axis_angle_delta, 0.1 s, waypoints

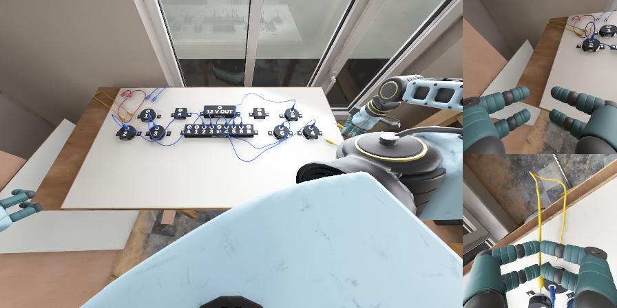R 193 -623 70, 5 -5 -100, -42 90 -6, 0, tips 19 -6 108, 19 6 109, -19 7 107, -19 -6 107. L 460 393 183, 78 0 -62, -18 -95 -24, 26, tips 19 21 109, 19 -21 109, -19 -21 109, -19 21 109. Base. Head -30 61. Camera 107 -35 576, 41 -24 -88, -51 -86 0

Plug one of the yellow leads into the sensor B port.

right position: 2.7 1.0 5.3; rotation: -0.47 -0.36 0.81 24.6; thumb: 0.0 1.0 -0.8; index: 0.0 -1.5 -1.2; middle: 0.0 -1.1 -0.9; ring: 0.0 1.2 -0.9
left position: -0.1 0.1 0.0; rotation: -0.96 -0.13 -0.25 0.1; gripper: 2.5; thumb: 0.0 0.0 0.0; index: 0.0 0.0 0.0; middle: 0.0 0.0 0.0; ring: 0.0 0.1 0.0
base: 0.0 0.0 0.0
head: 0.9 -0.2
